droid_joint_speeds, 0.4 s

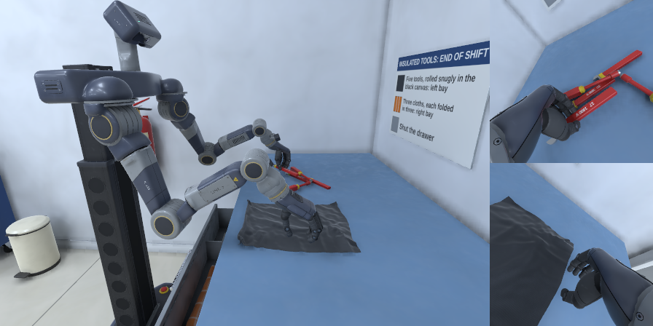R joints 9 30 -2 91 8 -84 -4, 572 -233 883, 0 7 -100, 100 0 0, 36, tips 15 21 124, 21 72 125, 4 72 125, -13 72 122, -27 75 109. L joints 54 38 -53 92 12 -83 38, 547 361 874, 3 -5 -100, -83 -55 0, 14, tips 16 -31 124, 20 -61 126, 4 -60 125, -12 -59 122, -27 -57 109. Torso joints 568. Base. Camera 504 -864 1282, -11 95 -30, 99 11 -4

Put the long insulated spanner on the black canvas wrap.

[0.00, 0.00, 0.00, 0.00, 0.00, 0.00, 0.00, 0.62, 0.000, 0.000, 0.000, 0.000, 0.000, 0.000, 0.000, 0.000, 0.000, 0.000, 0.000, 0.000, 0.000, 0.000, 0.000, -0.01, 0.02, 0.02, 0.01, 0.01, -0.03, 0.00, 1.00, 0.000, 0.000, 0.000, 0.000, 0.000, 0.000, 0.000, 0.000, 0.000, 0.000, 0.000, 0.000, 0.000, 0.000, 0.000, 0.000, 0.000, 0.000, 0.000]
